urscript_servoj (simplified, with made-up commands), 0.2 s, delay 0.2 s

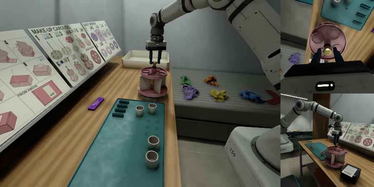R joints 57 45 65 0 70 -164, 429 -558 227, 0 1 -100, 96 30 0, 40. Torso joints 502. Camera 469 288 483, 5 -87 -50, -100 -7 2
servoj([0.9872, 0.7906, 1.1423, 0.0007, 1.2151, -2.8588])
rq_move(162)
set_torso([0.502])

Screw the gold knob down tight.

rq_move(255)
